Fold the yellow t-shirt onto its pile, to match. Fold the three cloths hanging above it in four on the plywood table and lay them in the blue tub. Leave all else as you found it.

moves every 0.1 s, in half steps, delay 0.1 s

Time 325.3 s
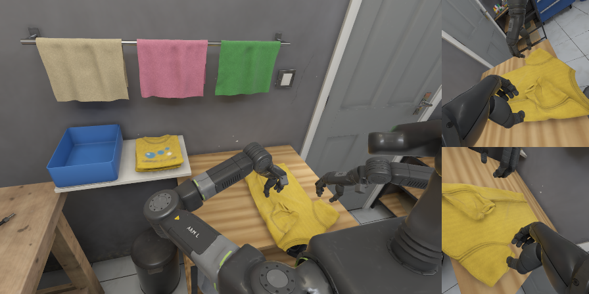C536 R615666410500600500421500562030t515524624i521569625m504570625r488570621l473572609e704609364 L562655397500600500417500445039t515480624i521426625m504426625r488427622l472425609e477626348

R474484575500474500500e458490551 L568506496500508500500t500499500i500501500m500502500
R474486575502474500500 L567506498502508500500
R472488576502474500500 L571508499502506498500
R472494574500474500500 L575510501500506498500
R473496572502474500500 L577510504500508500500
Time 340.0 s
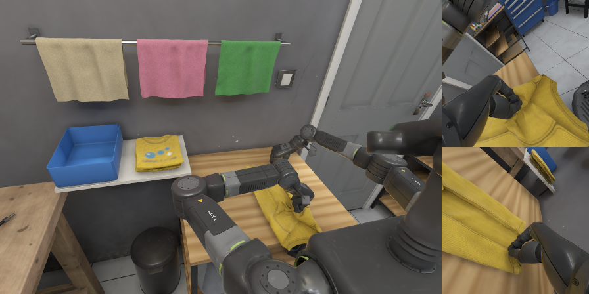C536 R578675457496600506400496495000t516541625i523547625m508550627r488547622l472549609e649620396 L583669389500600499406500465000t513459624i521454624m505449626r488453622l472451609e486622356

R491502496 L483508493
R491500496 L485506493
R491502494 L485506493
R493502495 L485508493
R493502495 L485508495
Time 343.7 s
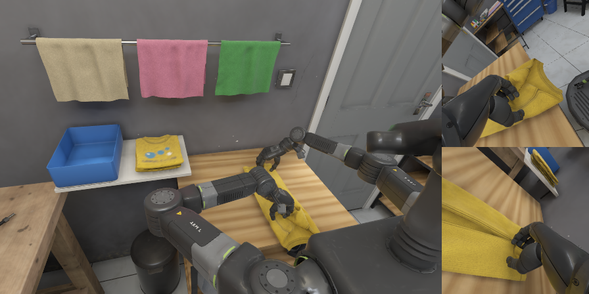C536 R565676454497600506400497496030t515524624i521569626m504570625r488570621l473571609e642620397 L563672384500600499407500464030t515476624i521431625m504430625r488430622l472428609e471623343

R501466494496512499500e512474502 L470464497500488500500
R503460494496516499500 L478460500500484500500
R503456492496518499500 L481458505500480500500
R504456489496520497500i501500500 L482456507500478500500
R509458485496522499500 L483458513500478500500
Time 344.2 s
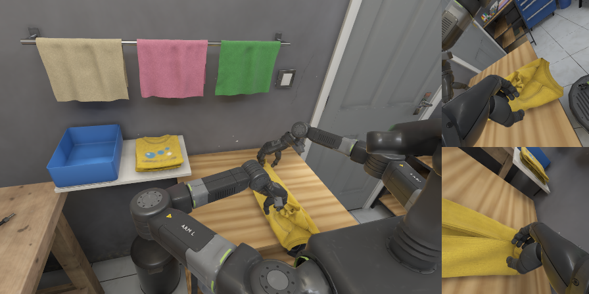C536 R566666452499600503401498511030t515524624i521570626m504569625r488570621l473571609e647613397 L557662385501600500413500451030t515476624i521431625m504430625r488430622l472428609e466618339

R515460482498522500500 L482460519500476502500
R522462482498522500500i499500500 L483464525500474502500e498474502
R526464480498522500500 L484466530500474500500e501474504
R530468479496520499500 L484470532500474500500
R533470477498520500500 L486472534500476500500
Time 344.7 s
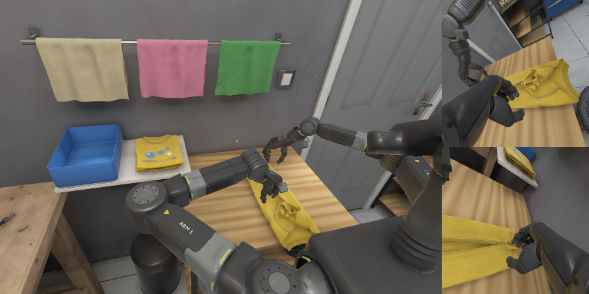C536 R571658448499600502404499529030t515524624i521570626m504569625r488570621l473571609e655607396 L553654391500600499425500434030t515476624i521431625m504430625r488430622l472428609e465613339

R533470477498520500500 L485474536502476500500
R535474476498520500500e541470485 L487476538502474500500
R535476476498518500500 L489478537500474500500
R535476478500518500500 L489480537500476502500
R528482481500514500500 L490484531500480502500
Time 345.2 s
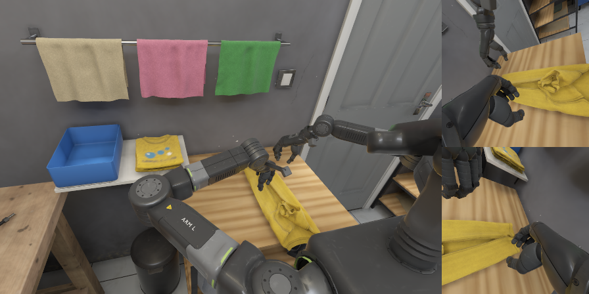C536 R580651442500600500412499547030t515524624i521570626m504569625r488570621l473571609e669599391 L549648402500600499444500417030t515476624i521431625m504430625r488430622l472428609e468609342

R521488484498510500500 L492490523500486500500
R510492490 L496494511502492500500
R503494496500502500500
hold
R500498498
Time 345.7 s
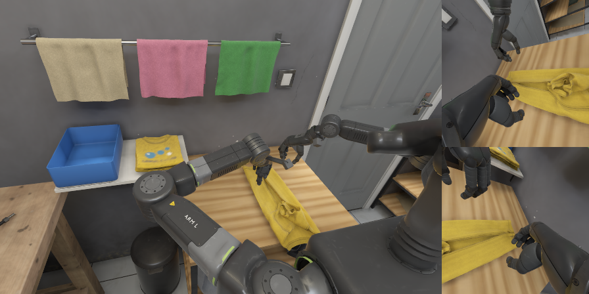C536 R583649440499600500414500551030t515524624i521570626m504569625r488570621l473571609e672598390 L548647405500600500450500414030t515476624i521431625m504430625r488430622l472428609e469608343

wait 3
R500498498
hold
hold
R504500487500496500500t500504500i500495500m500495500r500496500l500496500 L493498503t500503500i500497500m500497500r500497500l500497500
R509504473502490500500 L488498508
R513508460502484502500t500504500r500496500 L483500515500498500500
R517510450503480505500i500497499m500499500 L480500523500496500500
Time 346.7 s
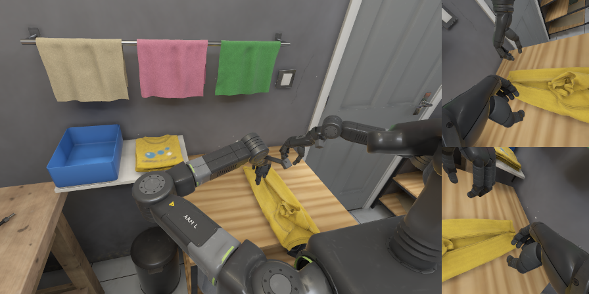C536 R584650437499600501412499547023t515528624i521565626m504565625r488566621l473568610e676599388 L547647407500600500449500414035t515478624i521428625m504428625r488428622l472426609e469608343

R520514445503476507500t500507498i500495498m500499499 L479502527500496500500
R519516442503476507500t499500500i500499500m499500500e541516477 L481502529500496500500
R516516444501476506500t500503499i500498500m500499500e532512479 L482502531500496500500
R516518444501476508500t500506499i500497500m500498500 L482502533500494500500
R516518446501478508500t500498501i500502500m500500501 L483504536502494500500
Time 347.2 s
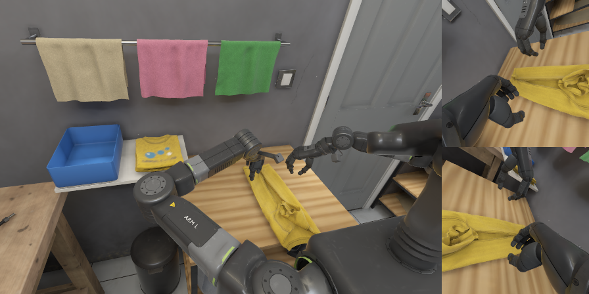C536 R589654423493600502404493527016t515531623i521562625m504564625r488565621l473567610e686604382 L541648415500600499453499412036t515479624i521428625m504427625r488427622l472425609e470609344

R516520446501478508500m500501500 L485506536502494500500
R514520446501476508500 L487504538500494500500
R514522446500476510500 L487506540500494500500
R510522447500476510500 L491506541500494500500e517498517
R506522444500476512500 L492508543502494500500e521498520
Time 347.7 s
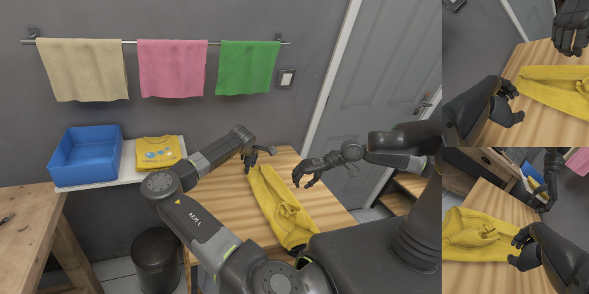C536 R593660409484599501401484507020t515529624i521564625m504564625r488565621l473567610e694610376 L538650425500600499458499409036t515479624i521428625m504427625r488427622l472425609e473610348

R502522445500476512500 L494508546502494500500e523502520
R499522447500478512500 L494510546502494500500e525506521
R498528453498480512500 L495514548500492500500e530506524
R497534463498482510500 L497518550500492500500
R496542479499488508500 L501522549502490500500
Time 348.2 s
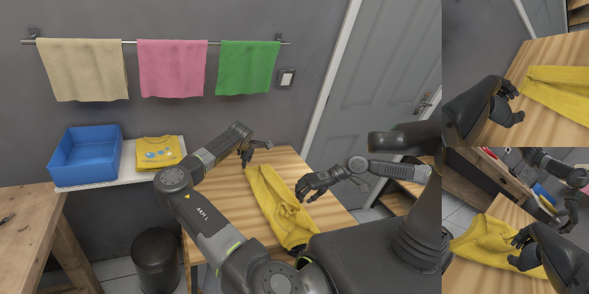C536 R593667396474597497404474487020t515529624i521564625m504564625r488565621l473567610e697616372 L536653438500600499464499407036t515479624i521428625m504427625r488427622l472425609e481611354

R494546489499494506500 L506526546502490500500
R497540495 L508524536502492500500
R497530495500498500500e495508505 L508516524502494500500
R498516498 L504508509
hold
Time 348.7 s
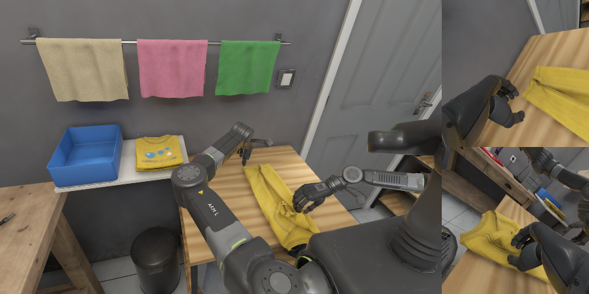C536 R592678394471596495406471483020t515529624i521564625m504564625r488565621l473567610e696620373 L538659448500600499470499405036t515479624i521428625m504427625r488427622l472425609e488613359

hold
hold
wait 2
R498498498
R496498497
hold
